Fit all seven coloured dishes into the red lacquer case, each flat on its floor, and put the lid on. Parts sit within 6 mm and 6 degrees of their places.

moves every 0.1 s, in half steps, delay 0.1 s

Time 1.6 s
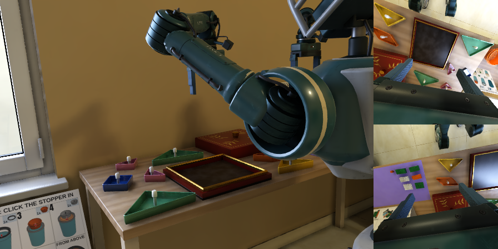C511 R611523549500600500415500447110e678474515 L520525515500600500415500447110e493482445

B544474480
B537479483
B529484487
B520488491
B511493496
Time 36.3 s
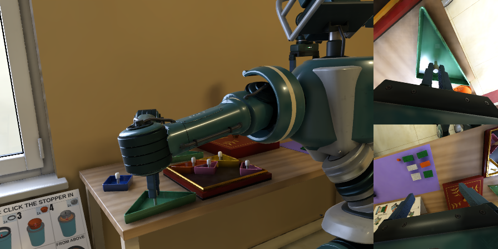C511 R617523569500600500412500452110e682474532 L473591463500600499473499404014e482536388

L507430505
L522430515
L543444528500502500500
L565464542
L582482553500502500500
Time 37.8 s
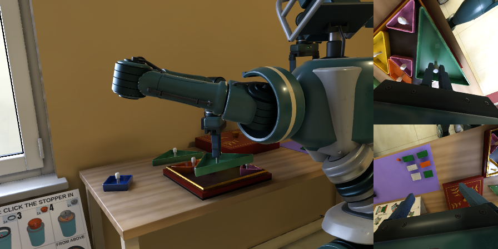C511 R617523569500600500412500452110e682474532 L526575495499600499469499405014e471505449

L520532515e506506537
L506530507e501512518
L501518503
L500506500
hold
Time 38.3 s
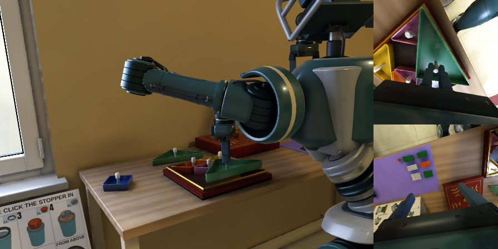C511 R617523569500600500412500452110e682474532 L530582498500600499469499405014e472507455

hold
hold
L498502499501502498500
L496506498
L496510498
L498516499
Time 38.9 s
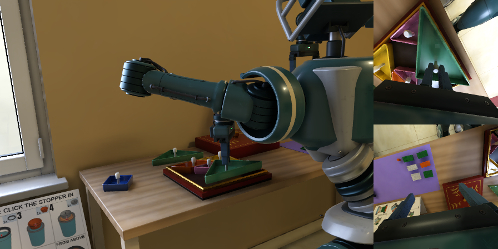C511 R617523569500600500412500452110e682474532 L530583498501600500468500405014e471508454

L500522500
L500528500
L500528500
L500524500
L500512500
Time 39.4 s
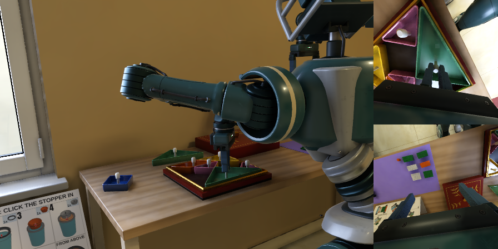C511 R617523569500600500412500452110e682474532 L530590498501600500468500405014e471511456

hold
hold
L500500500500500500540
L500500500500500500540
L500500500500500500540
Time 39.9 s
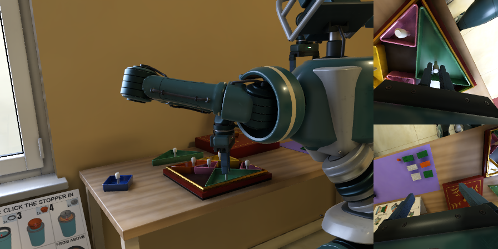C511 R617523569500600500412500452110e682474532 L530590498501600500468500405027e471512456

L500498500500500500540
L500486500500500500536
L497474501
L487462501500494500500
L470458501500484500500
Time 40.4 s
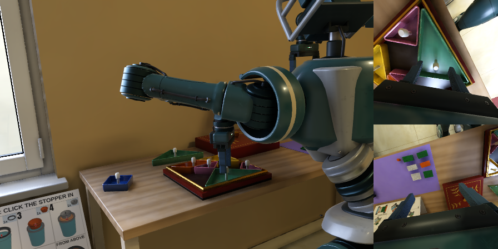C511 R617523569500600500412500452110e682474532 L528586498501600500469500405072e471510454

L441466502500470500500e490490440
L416480505500456500500e488502428
L401492505500448500500e489514426
L394500507500446500500e492520434
L392500506500446500500
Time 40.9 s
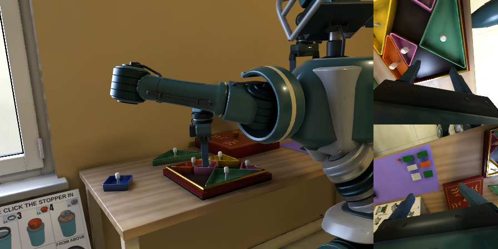C511 R617523569500600500412500452110e682474532 L507581500501600500507500400072e468511436

L392500506499444502500
L392500506499444502500
L394502507499446502500
L394500507500446500500
L391500508500444500500e500500494
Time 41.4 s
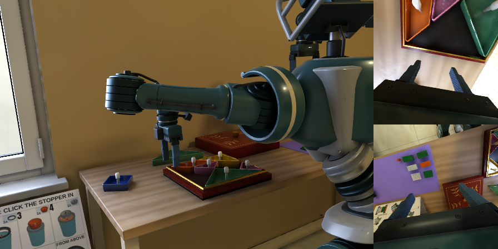C511 R617523569500600500412500452110e682474532 L479581501501600500554500416072e467515427

L391500508499444502500
L393500508499446502500
L394500507499446502500
L396502507499446502500
L405508507501450503500
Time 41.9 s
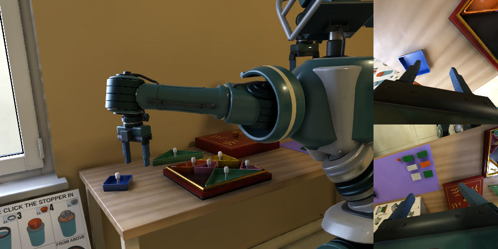C511 R617523569500600500412500452110e682474532 L451581503501600499588499452072e467515430

L420514506501458503500
L446520504499474502500
L473524502500488500500
L490516503
L497506501
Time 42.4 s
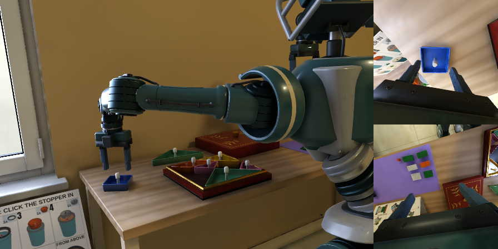C511 R617523569500600500412500452110e682474532 L438585504501600500596499472072e467517435

L502500501499500502500
hold
L500500500
L499502502500500500460
L497518501500500500460
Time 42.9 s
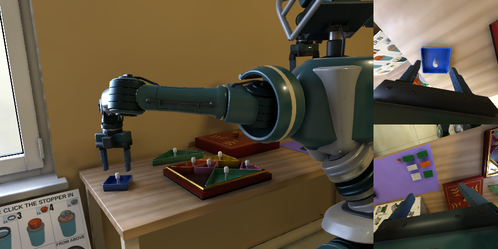C511 R617523569500600500412500452110e682474532 L438586504500600500596500472070e467517435

L496532500502500501460
L496536500500500500460e501502507
L497528501500500500460e501500507
L499514502500500500460
L501506498500500500466
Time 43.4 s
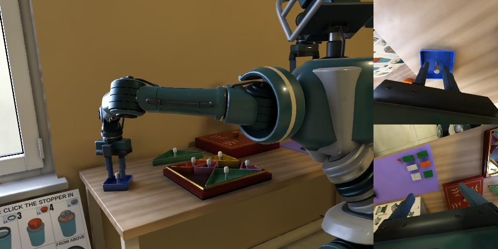C511 R617523569500600500412500452110e682474532 L438593504500600500596500473025e467518437

L500500500
hold
hold
L502496501
L502484501
L500468500
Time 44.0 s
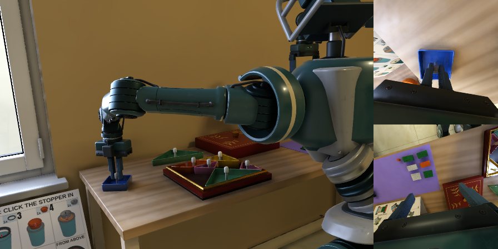C511 R617523569500600500412500452110e682474532 L438592504500600500596500473014e467518437

L502444501
L510426502
L536428508500502500500
L563444510500504500500
L588468516500506500500
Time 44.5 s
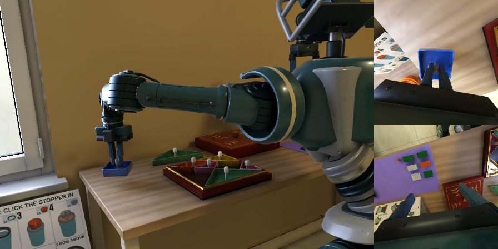C511 R617523569500600500412500452110e682474532 L443577505499600500596501472014e467513433

L605486519500506500500
L615496521499506497500e502486505
L615498521501508498500e503482514
L614500523501508498500
L615500521500506500500
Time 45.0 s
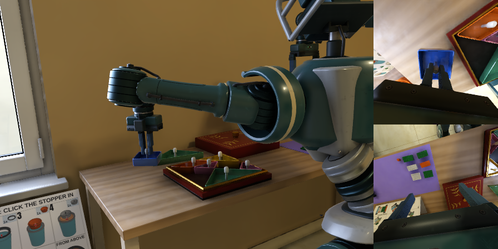C511 R617523569500600500412500452110e682474532 L470574510499600500594501466014e468510435

L615500521498506499500
L614500523500508500500
L614500523501508498500e513476557
L615500521501506498500
L615498521501506498500
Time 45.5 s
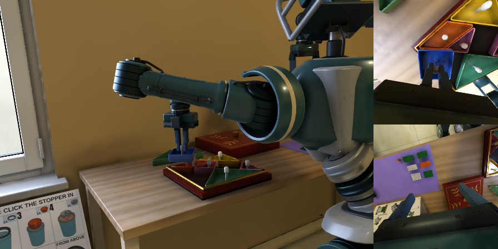C511 R617523569500600500412500452110e682474532 L500574515500600500592500460014e471505449

L615498521500508500500
L610500521500508500500
L604504521500506500500e539480579
L584514517501504498500
L560524511501504498500
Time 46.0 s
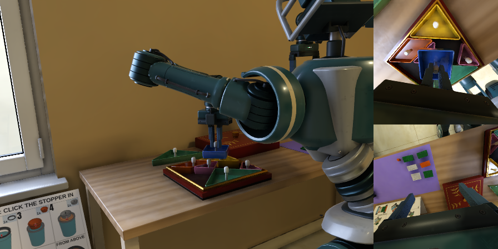C511 R617523569500600500412500452110e682474532 L529575520499600500589501455014e479501468

L530534506
L510532502
L500520500
hold
hold
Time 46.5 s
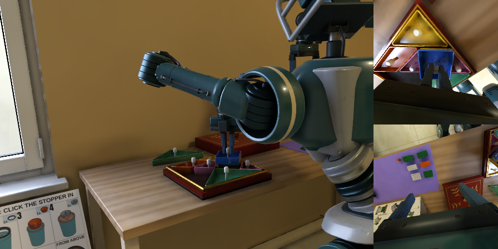C511 R617523569500600500412500452110e682474532 L535582521500600500589500454014e481503473

hold
L499504497
L499510497497500501500
L499516497
L500518500
L500524500
